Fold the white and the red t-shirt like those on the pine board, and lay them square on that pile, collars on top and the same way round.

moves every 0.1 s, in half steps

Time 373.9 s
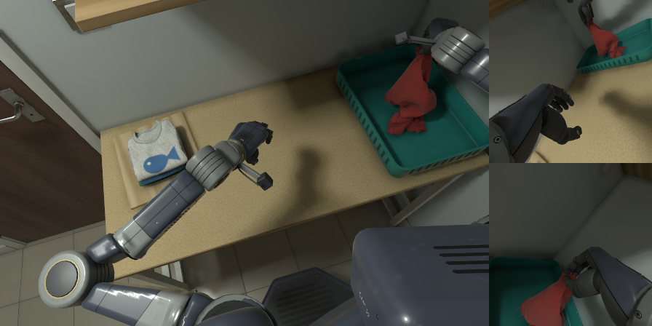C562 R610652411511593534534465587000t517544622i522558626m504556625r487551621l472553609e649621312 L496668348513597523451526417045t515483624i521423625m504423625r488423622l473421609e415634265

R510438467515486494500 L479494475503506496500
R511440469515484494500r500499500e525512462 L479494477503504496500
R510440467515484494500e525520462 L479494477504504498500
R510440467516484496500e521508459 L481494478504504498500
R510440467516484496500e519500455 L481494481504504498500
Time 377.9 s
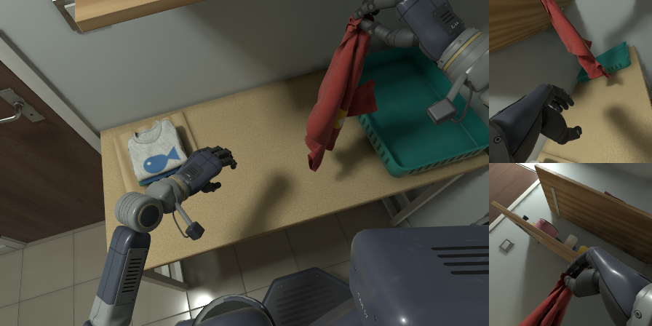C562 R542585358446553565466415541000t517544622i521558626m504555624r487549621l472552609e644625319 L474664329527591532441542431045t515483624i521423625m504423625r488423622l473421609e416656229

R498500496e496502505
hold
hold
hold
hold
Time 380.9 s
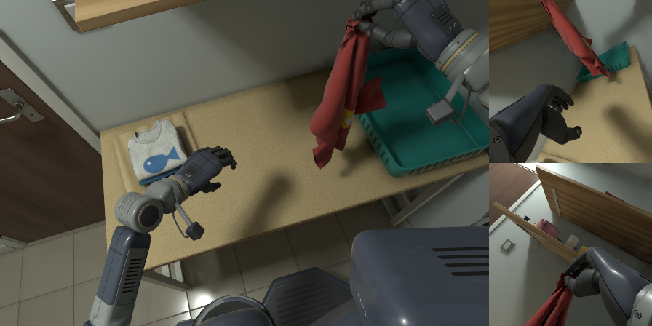C562 R542586358446553565466415541000t517544622i521558626m504555624r487549621l472552609e644625320 L474664329527591532441542431045t515483624i521423625m504423625r488423622l473421609e416656229

hold
hold
hold
hold
hold
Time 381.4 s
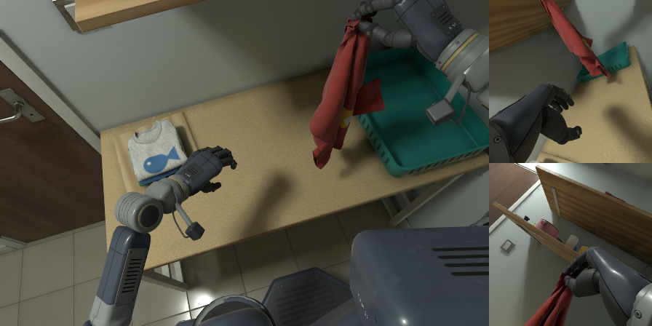C562 R542586358446553565466415541000t517544622i521558626m504555624r487549621l472552609e644625320 L474664329527591532441542431045t515483624i521423625m504423625r488423622l473421609e416656229

hold
hold
hold
hold
hold
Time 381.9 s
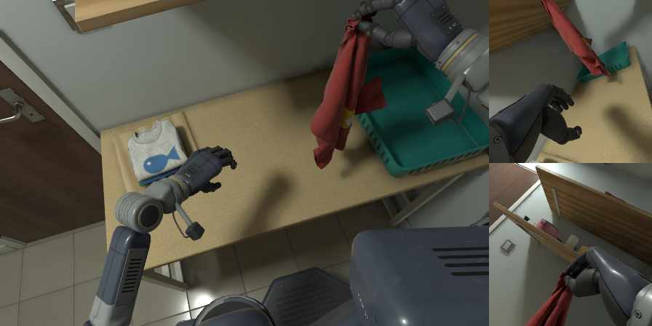C562 R542586358446553565466415541000t517544622i521558626m504555624r487549621l472552609e644625320 L474664329527591532441542431045t515483624i521423625m504423625r488423622l473421609e416656229

hold
hold
hold
hold
hold
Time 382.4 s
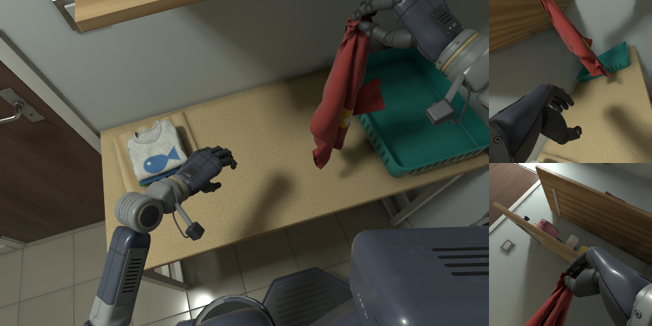C562 R542586358446553565466415541000t517544622i521558626m504555624r487549621l472552609e644625320 L474664329527591532441542431045t515483624i521423625m504423625r488423622l473421609e416656229

hold
hold
hold
hold
R509498500499498498500
R517500502499494498500
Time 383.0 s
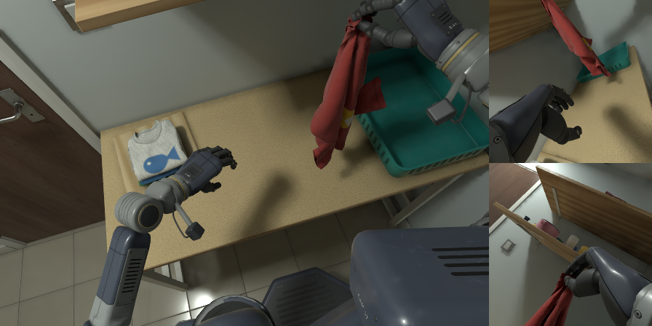C562 R542586359446554565465416541000t517544622i521558626m504555624r487549621l472552609e644626319 L474664329527591532441542431045t515483624i521423625m504423625r488423622l473421609e416656229

R523500505499490498500
R529500507499486498500 L499498498498502501500
R534504509498482496500 L496498497
R537508509498480496500 L495500496
R534508509498480496500e507544492 L493500495500502500500
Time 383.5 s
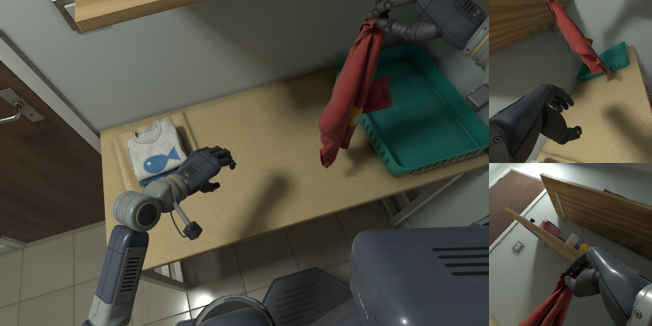C562 R549587361440556557459417537000t517544622i521558626m504555624r487549621l472552609e647637316 L473664329527591531440541431045t515483624i521423625m504423625r488423622l473421609e416656229

R532510508498482496500 L493500495498502501500
R529512507498482496500 L490500494
R526516506498480496500 L487500493498502501500
R523518508498480496500 L487500493
R522520506498480496500 L487500493
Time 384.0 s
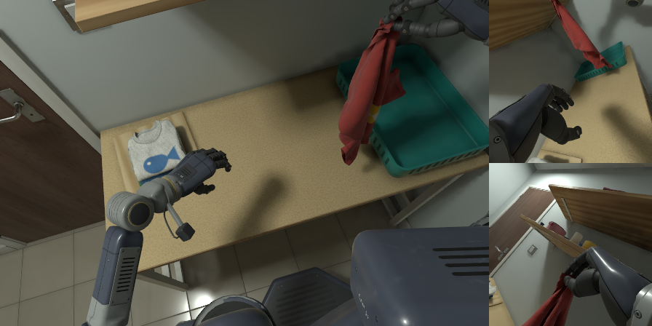C562 R558591363431559542449419530000t517544622i521558626m504554624r487549621l472552609e645647317 L470664328527592529439540432045t515483624i521423625m504423625r488423622l473421609e416656228

R519522506498480496500 L486500492499502503500
R516522505498480496500 L485502492
R514522504498482496500 L483502493
R511524503497482495500 L484500491498502501500e501496493
R510526501497480495500 L484500491e500494491
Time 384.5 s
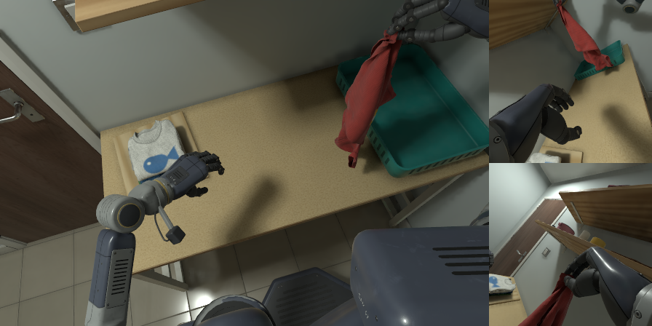C562 R562598365427562527442422521000t517544622i521558626m504554624r487549621l472552609e641654320 L465665326526592528437539432045t515483624i521423625m504423625r488423622l473421609e417657226

R507526501498480496500 L482502492498502501500
R503528501499482494500 L481502490498502501500
R500530500499484489500e494500506 L478500489498502501500
R497538499498486488500e494500506 L473502488499502503500
R495546498498486488500e493508504 L470502487499502503500
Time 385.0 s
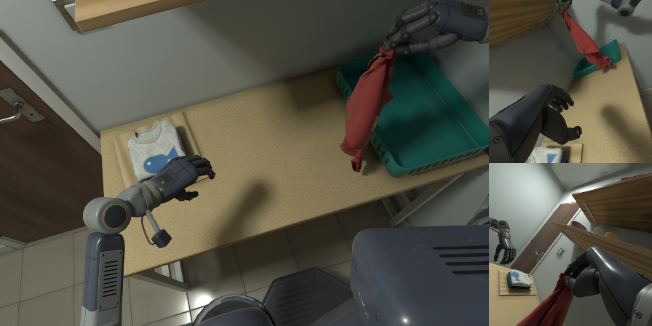C562 R562607365428568514433427512000t517544622i521558626m504554624r487549621l472552609e638656322 L459666324525593527435537433045t515483624i521423625m504423625r488423622l473421609e417657224

R492552498497486486500e494512501 L467502486496502502500
R492554498499486485500e492510502 L465502485496504502500
R489552497500488487500e492512502 L467502486
R488548495498490488500 L471504488499502503500
R485542494498494488500 L472504490497502504500
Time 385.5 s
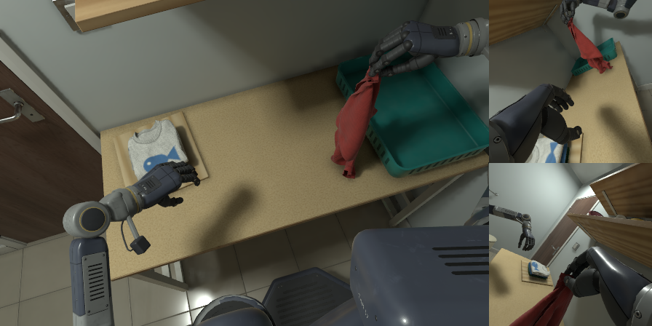C562 R560622364436577504423436505000t517544622i521558626m504554624r487549621l472552609e636660322 L450667321525594524433534434045t515483624i521423625m504423625r488423622l473421609e418657222

R483540493500498488500 L473504492
R477538492501498490500 L475504491498500501500
R472536490500498491500 L475504491497500504500
R469536489499498489500 L475504491497502504500e497490499
R466536487500498488500 L476504493e497490499
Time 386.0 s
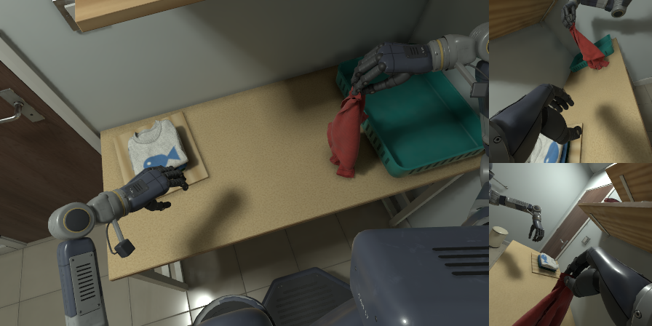C562 R553634362444583502417444503000t517544622i521558626m504554624r487549621l472552609e634663322 L442668318523595522432531434045t515483624i521423625m504423625r488423622l473421609e418656222

R463534486501498490500 L477506492498502501500
R461534487500500491500e493504504 L477506492497502504500
R461534487500500491500e494500506 L478504494
R460534485500498491500 L480504493
R458532486501498490500 L483504493496500502500
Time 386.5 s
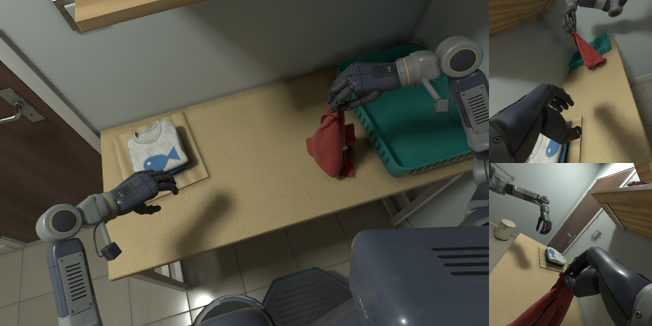C562 R542644359453588501412453502000t517544622i521558626m504554624r487549621l472552609e631664324 L436670317521596520430530435045t515483624i521423625m504423625r488423622l473421609e418656221

R458532486500498488500 L483504493
R461534487499498489500 L485504494499502503500
R463534486500498491500 L488504495499502503500
R464534488500500491500 L490504494
R464536488501500490500e487496509 L491502496499500503500
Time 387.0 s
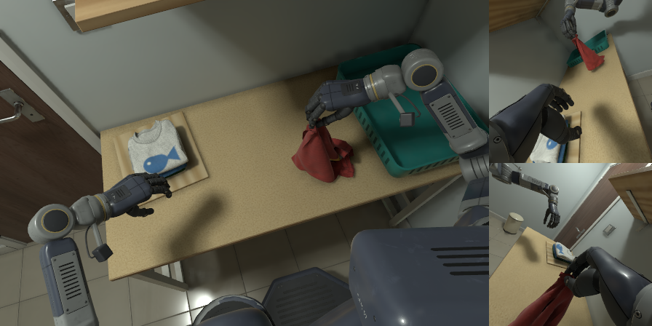C562 R532653356461592500408461501000t517544622i521558626m504554624r487549621l472552609e626664327 L432671316520596518429527435045t515483624i521423625m504423625r488423622l473421609e417655222

R466536487501500490500e487496509 L491502496
R468536488500500491500e485500510 L493502495
R469536489500500491500 L494502497
R467536490500500491500 L494502497
R466536489500500491500 L494502497
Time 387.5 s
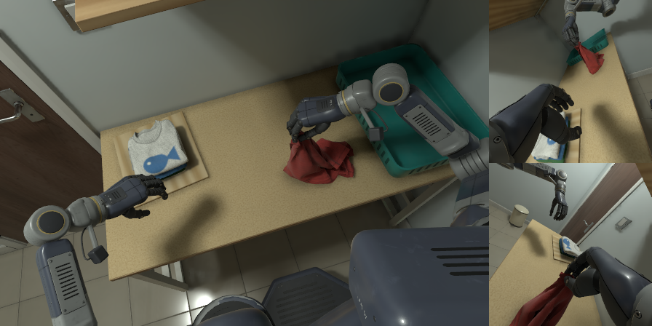C562 R522664353470595500405470501000t517544622i521558626m504554624r487549621l472552609e622664330 L429672315519597518429526435045t515483624i521423625m504423625r488423622l473421609e417655222

R466536489501500490500 L494502497
R468536488501500490500 L494502497
R468536488500500491500 L495502496
R466536489501500493500 L495500496
R466536489502500492500e474494512 L495500496
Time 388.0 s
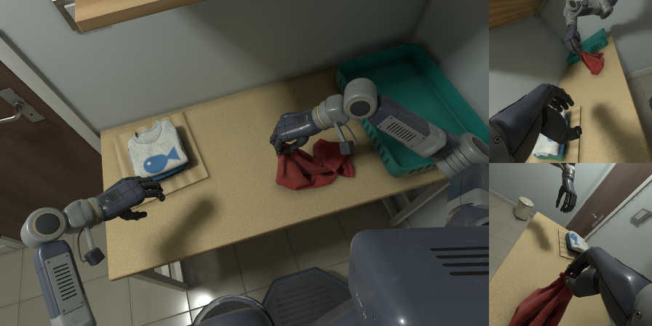C562 R511676350480598500402480500000t517544622i521558626m504554624r487549621l472552609e614664334 L426673314519597518429526435045t515483624i521423625m504423625r488423622l473421609e418656222

R468536488500500491500e473492513 L496500497
R467536490500500491500e470496512 L498502496
R467536490501500490500 L499502498
R466534489501500490500 L499500498
R466534487500500491500
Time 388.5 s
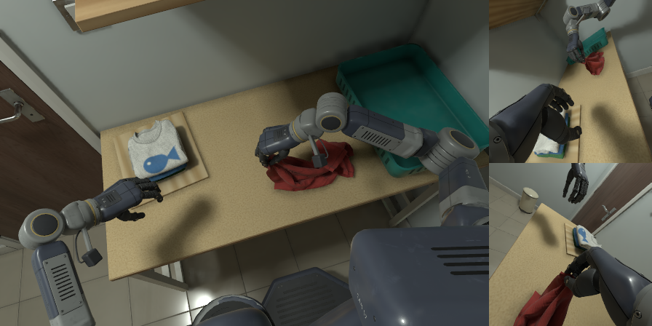C562 R502686348490599500401490500000t517544622i521558626m504554624r487549621l472552609e605663337 L425674314519597518429526435045t515483624i521423625m504423625r488423622l473421609e418656222

R466536489501500493500 L501498497
R468536488500500491500
R468534488500500491500
R466534489501500490500 L502498499
R465536490501500490500
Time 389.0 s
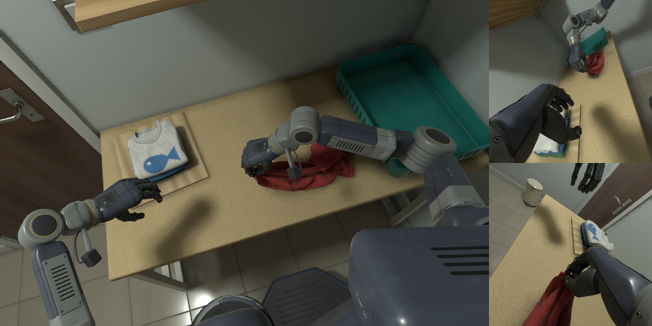C562 R492697345499600500400499500000t517544622i521558626m504554624r487549621l472552609e594663339 L425674314519597518429526435045t515483624i521423625m504423625r488423622l473421609e418656222

R465534490500502491500e455492506
R466534487500500491500
R466534487501500490500
R465534490501500490500
R465532490501500490500
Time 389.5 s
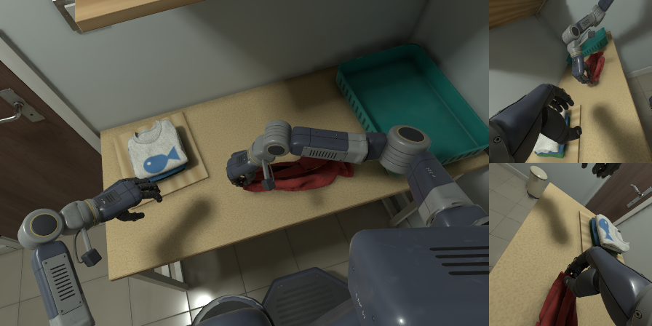C562 R482707342509600500400509500000t517544622i521558626m504553624r487549621l472552609e581662340 L425674314519597518429526435045t515483624i521423625m504423625r488423622l473421609e418656222

R466532487500500491500
R468530488501500493500
R475526491501500493500
R480518493
R485510494501500497500
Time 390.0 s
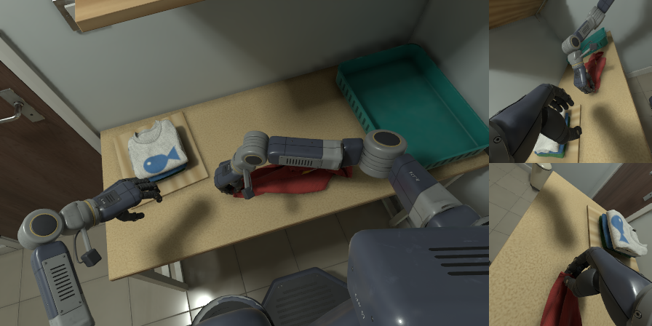C562 R474715340517599500401517500000t517544622i521558626m504553624r487549621l472552609e569662337 L425674314519597518429526435045t515483624i521423625m504423625r488423622l473421609e418656222

R494504497
R501500497
hold
hold
hold
hold
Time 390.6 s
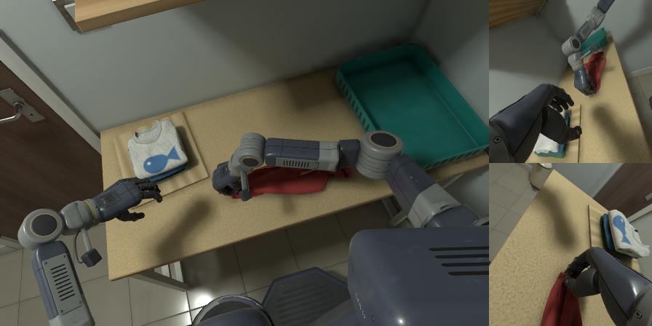C562 R473716339517598500402517500000t517544622i521558626m504553624r487549621l472552609e567662337 L425674314519597518429526435045t515483624i521423625m504423625r488423622l473421609e418656222

L504498498
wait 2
R500500500
R500502500
R497504499t500512495i499487495m500497499r500502501l500501500
R496506497t499499500i500496498m500503501r500508501l499506500
R496502497501500502500t498491502i500502499m500506501r501508500l500507500
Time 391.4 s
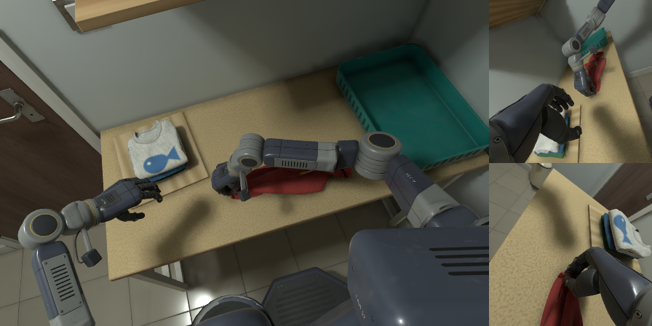C562 R472717340517598500402517500000t517544622i521558626m504554624r487552622l472554609e566662336 L425674314519597518429526435045t515483624i521423625m504423625r488423622l473421609e418656222

R496498497500500504500t498489502m500507501r501508499l500507500
R496498497500500504500t499486502i500507500m500508501r500508500l501507500
R499498498500500504500t500492501i500505500m500504500l500507500
R499498498500500504500t500494500i500506500m500505500r500507500l500508500
R497498499500500504500t500497500e501496502
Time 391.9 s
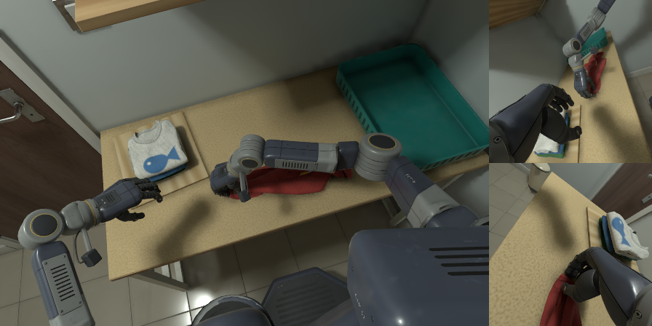C562 R470716339514599500401514500019t515530624i521563625m504563625r487563622l472565609e567663336 L425674314519597518429526435045t515483624i521423625m504423625r488423622l473421609e418656222

R496496500500500504500t500496500i500505500m500505500r500505500l500506500
R495492498500502504500t500496500m500504500r500504500
R487480498500504512500t500496500i500504500m500505500r500504500l500504500
R481466499500506516500t500496500i500503500r500504500l500503500
R488452500502512517500i500503500m500503500l500503500
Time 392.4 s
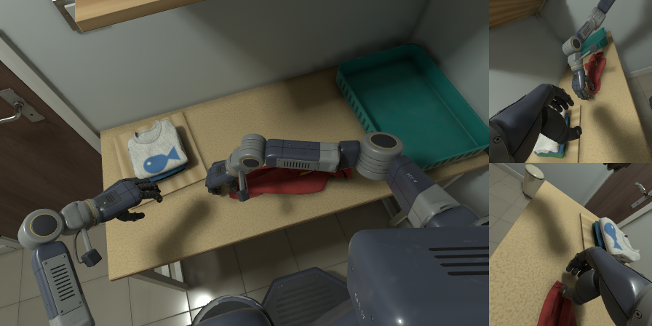C562 R467714339507600500400507502030t515525624i521569625m504569625r488570621l472572609e568663337 L425674314519597518429526435045t515483624i521423625m504423625r488423622l473421609e418656222

R499442503501516515500t500497500i500503500m500503500r500503500l500503500
R516440505502518512500
R529442507503520510500t500497500i500503500m500503500r500503500l500503500e537486514
R541444508501520511500r500502500e546486514
R549448510501520511500t500497500i500502500m500502500r500502500l500502500
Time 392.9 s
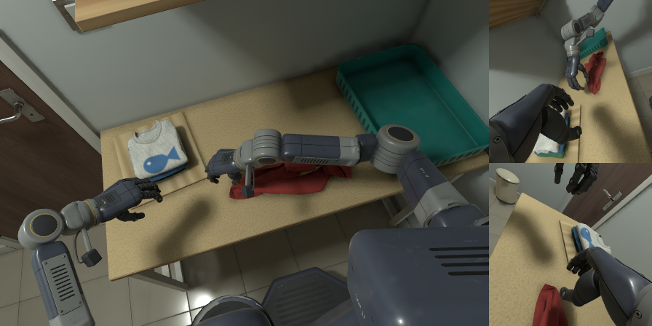C562 R471697341493600502402493521038t515520624i521574625m504574625r488574621l472576609e577660340 L425674314519596518429526435045t515483624i521423625m504423625r488423622l473421609e418656222

R552452512502520508500 L504500498
R552458512502520508500i500501500m500501500r500501500l500501500
R551464513501518506500r500501500 L504498500498498501500
R551470513502516504500i500501500m500501500l501501500 L507498501496494502500e498490496
R554474516502516504500 L512500505496492502500e499490494
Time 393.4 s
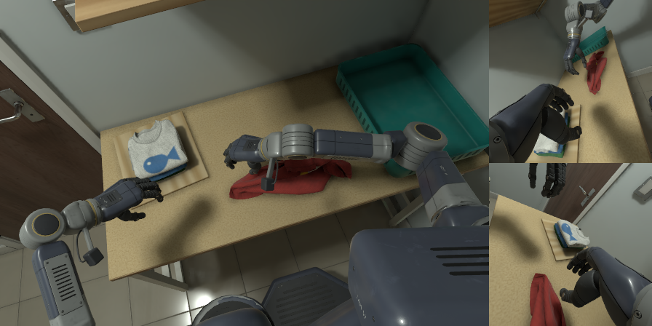C562 R484686345487599506409485538042t514519624i521575625m504575625r488576621l472577609e591660340 L426674314518597517430525433045t515483624i521423625m504423625r488423622l473421609e418655221

R555474518502516504500t501499500r500501500l500501500 L515502508497490504500
R558476519501514502500e546494497 L521502509497490504500
R559478520501514502500i500501500m500501500l500501500e548492497 L525502512498492501500
R560480522501514502500t500499500 L526504515499492503500
R561482524501516502500r500501500 L529506516497490504500
